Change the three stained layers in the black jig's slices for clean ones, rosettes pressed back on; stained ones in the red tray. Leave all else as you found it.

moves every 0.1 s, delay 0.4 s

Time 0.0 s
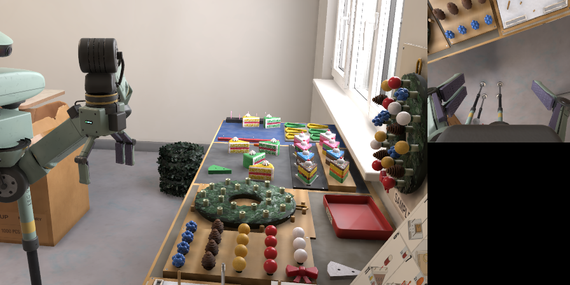C517 R444586472500600500458500409120e428567550

hold
R500498500
R500493500e500493500
R500485500e500485500
R499479500e500480500
R500475500e499477498
R500476500e499477498
R500479500e500479500
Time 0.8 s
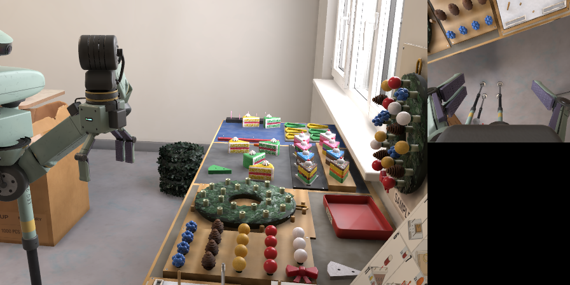C517 R444584472500600500458500409120e428566550

R500479500e500480500
R500479500e500479500
R500480500e500480500
R501481500e500480500
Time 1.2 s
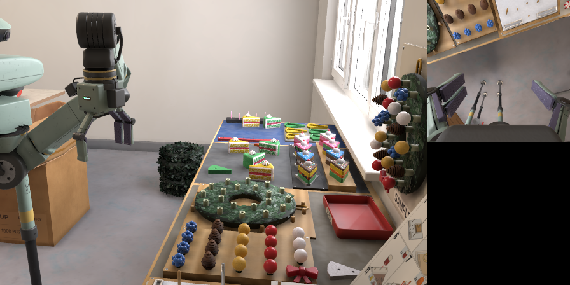C517 R444573472500600500458500409120e427556549

R500481500e500481500
R500481500e500481500
R500482500e500482500
R500486500e501483502
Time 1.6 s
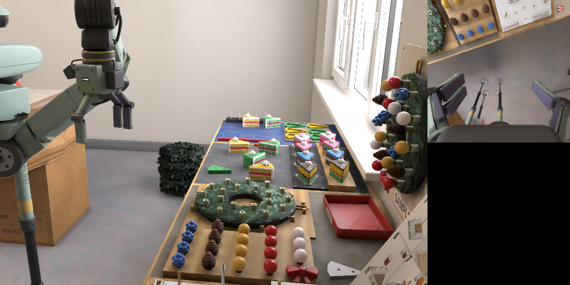C517 R444564472500600500458500409120e427547549

R500492500e502487503
hold
hold
hold
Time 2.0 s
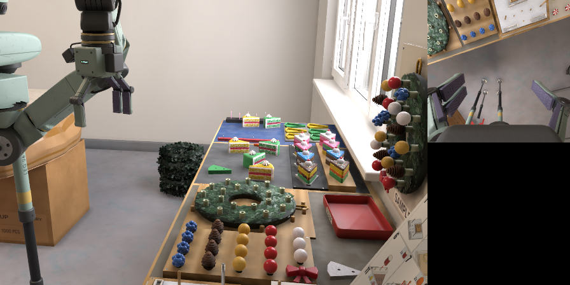C517 R444556472500600500458500409120e427539549

hold
hold
B503501503
B511503509
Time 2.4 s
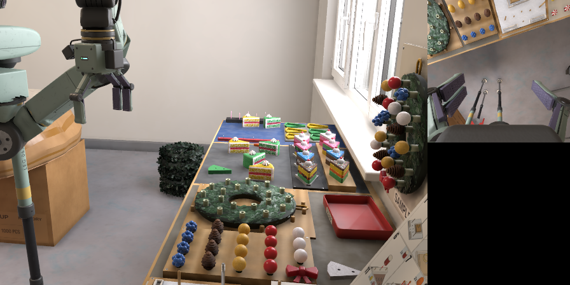C517 R444555472500600500458500409120e428536550

B522506518
B532509527
B542511536
B549514541
